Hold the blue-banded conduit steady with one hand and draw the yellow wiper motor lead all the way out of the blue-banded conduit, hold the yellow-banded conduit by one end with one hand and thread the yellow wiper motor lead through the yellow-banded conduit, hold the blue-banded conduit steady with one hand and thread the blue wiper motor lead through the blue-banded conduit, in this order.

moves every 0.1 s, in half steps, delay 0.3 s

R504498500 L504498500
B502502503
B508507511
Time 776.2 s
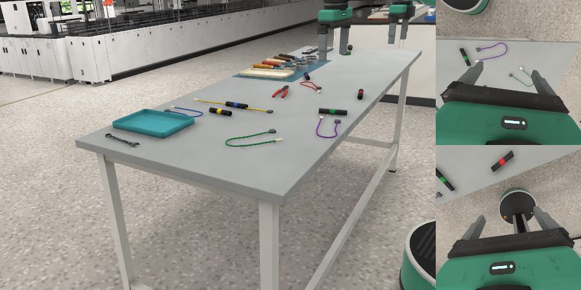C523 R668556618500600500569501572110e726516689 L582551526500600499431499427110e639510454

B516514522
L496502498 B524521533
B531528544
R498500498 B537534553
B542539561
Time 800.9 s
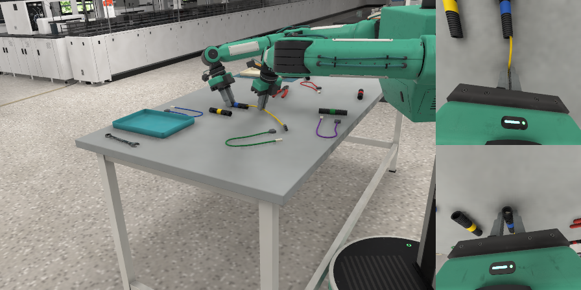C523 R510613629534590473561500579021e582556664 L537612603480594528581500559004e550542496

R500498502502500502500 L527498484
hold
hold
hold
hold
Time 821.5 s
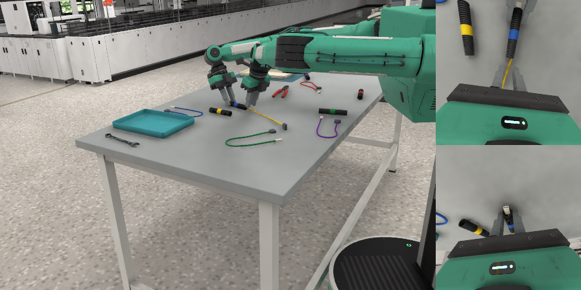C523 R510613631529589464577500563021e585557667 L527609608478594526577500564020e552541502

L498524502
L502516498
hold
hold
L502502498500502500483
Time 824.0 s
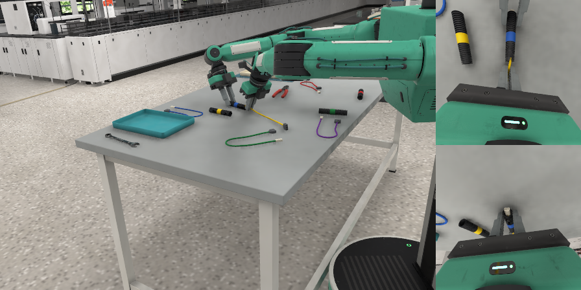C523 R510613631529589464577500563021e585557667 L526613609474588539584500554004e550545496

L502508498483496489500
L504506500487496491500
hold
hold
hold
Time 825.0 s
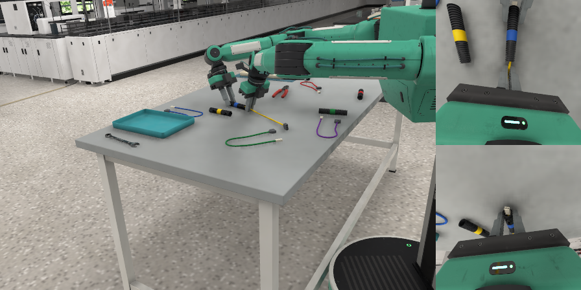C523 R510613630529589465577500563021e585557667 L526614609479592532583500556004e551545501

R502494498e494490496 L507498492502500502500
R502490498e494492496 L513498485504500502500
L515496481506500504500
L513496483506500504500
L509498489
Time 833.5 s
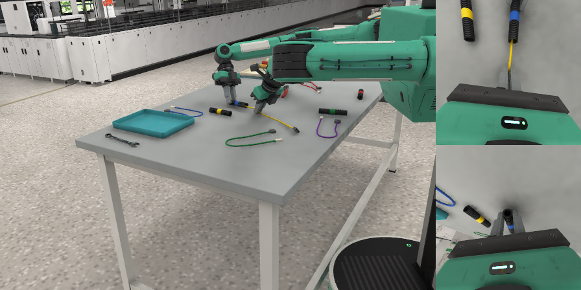C523 R510611629511585448574528561021e595559675 L533614600467583545581500559004e547544485

hold
L504498498496500498500
L500498506496500496500e503496516
L497498512494500496500e504496522
L497498512e504498522
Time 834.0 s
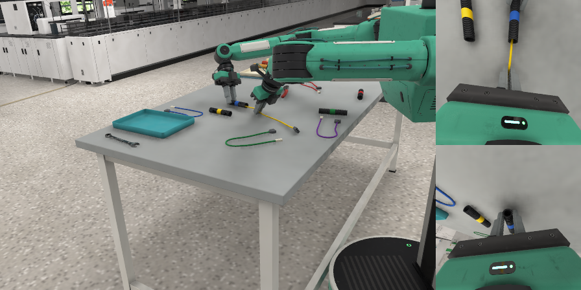C523 R510611629511585448574528561021e595559675 L533614600467583544581500559004e547544486

L500498506498500498500
L500496502
L500498498500500500500
hold
hold
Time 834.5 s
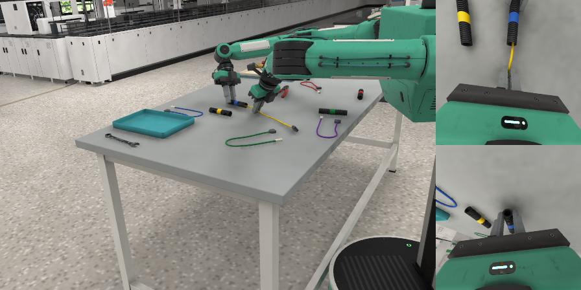C523 R509611631510586449574528561021e595559675 L532614603470586542581500559004e548543489

hold
hold
hold
hold
hold
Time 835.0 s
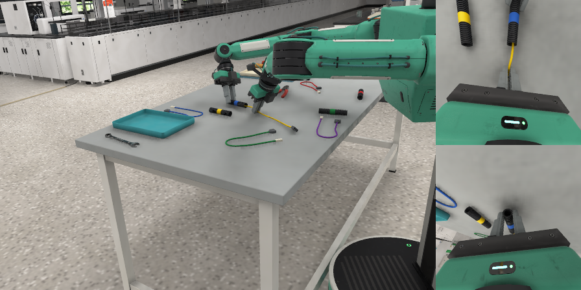C523 R509611631510586449574528561021e595559675 L532614603470586542581500559004e548543489

hold
hold
hold
hold
hold
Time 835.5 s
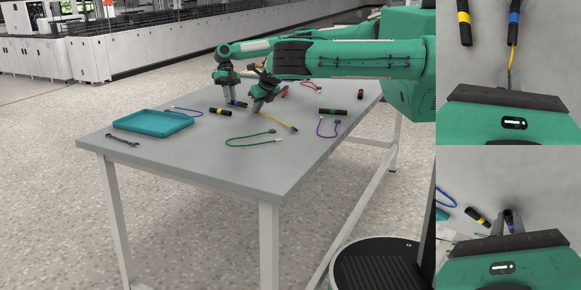C523 R509611631510586449574528561021e595559675 L532614603470586542581500559004e548543489

hold
L500496502500496500500
L498496504500494500500
L498496504
hold
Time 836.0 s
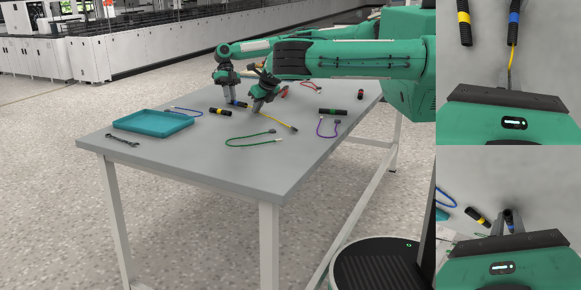C523 R509611630510586449574528561021e595559675 L531614603469586542580500559004e548543490

hold
hold
L494496502506502504500
L488494505508506507500
L492494501506504504500
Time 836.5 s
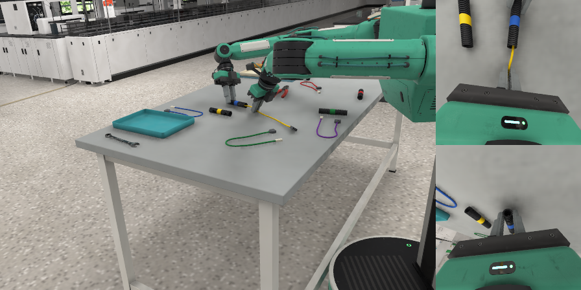C523 R509611630510586449574528561021e595559675 L531613604469586541579500561004e548543491

L498496500504502502500
hold
hold
hold
hold
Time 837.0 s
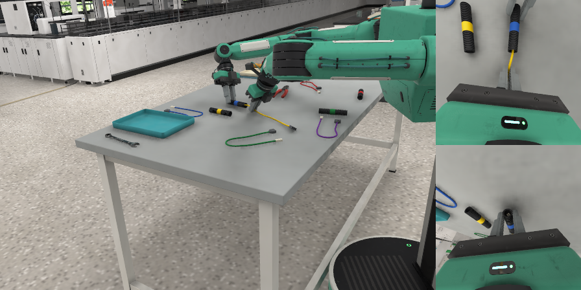C523 R509611630510586449574528561021e595559675 L529613605467583546581500559004e548544489

L509498489
L517498481
L520498475
L518498477
L513498485
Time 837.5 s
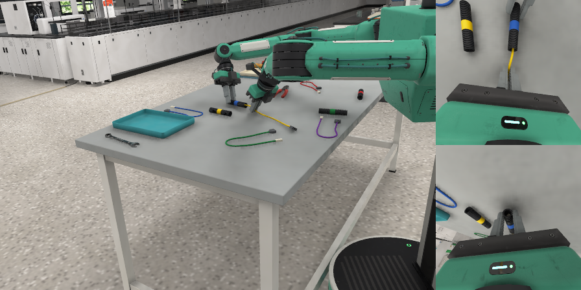C523 R509611631510586449574528561021e595559675 L530613603467583546581500559004e548543488

R502498498
hold
hold
hold
L509496489
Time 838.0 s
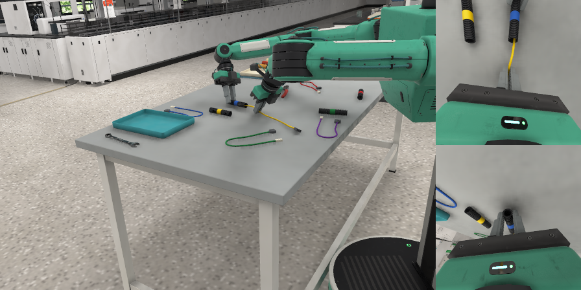C523 R509611631510586449574528561021e595559675 L533613600467583546581500559004e547543485

L516496479
L518496475
L516498477
L511498485
hold
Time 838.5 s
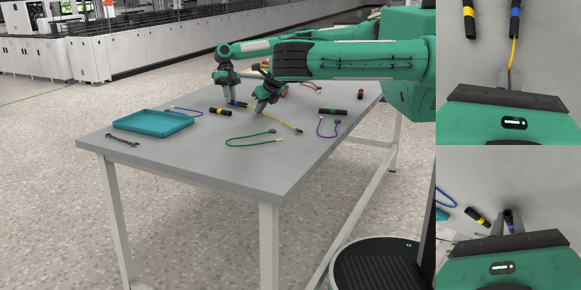C523 R509611630510586449574528561021e595559675 L535612597467583546581500559004e547542482

hold
L502498498
hold
L504498496
L509498489
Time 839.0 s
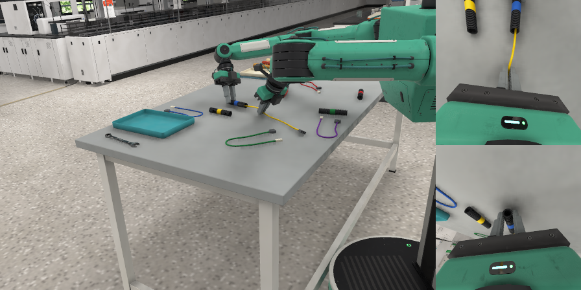C523 R509611631510586449574528561021e596559675 L536613596467583546581500559004e547542481

L515498481
L520498475e499492486
L520498477
hold
L506498494
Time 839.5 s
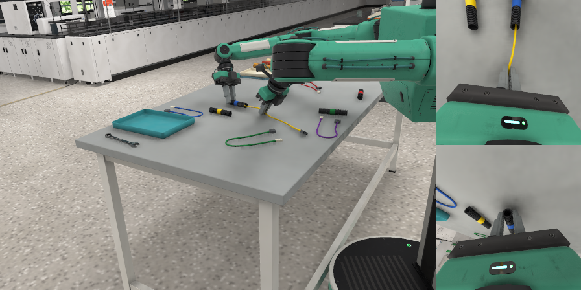C523 R509611630510586449574528561021e595559675 L539613593467583546581500559004e546541478

hold
hold
hold
hold
hold
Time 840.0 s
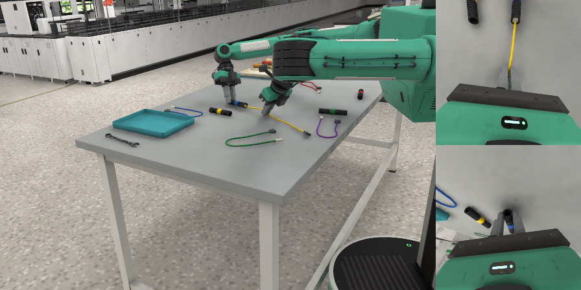C523 R509611630510585449574528561021e595559675 L540613591467583546581500559004e546541477

hold
hold
hold
hold
L507498490
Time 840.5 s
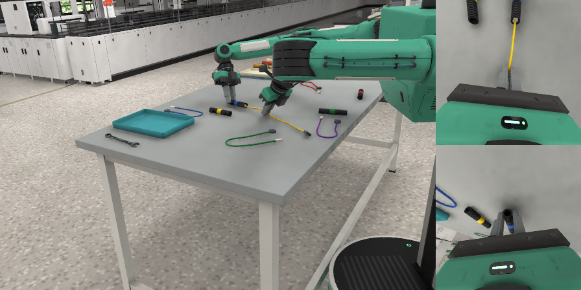C523 R509611630510585449574528561021e595559675 L540613591467583546581500559004e546541477

L513498483
L518498479
L518498479
L513500483
hold
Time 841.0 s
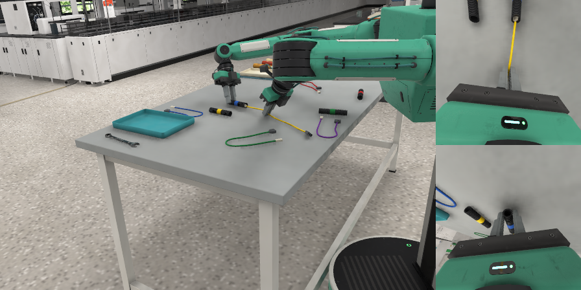C523 R510611630511585449574528561021e595559675 L541612590467582546581500559004e546541476

hold
L502496498
hold
hold
hold
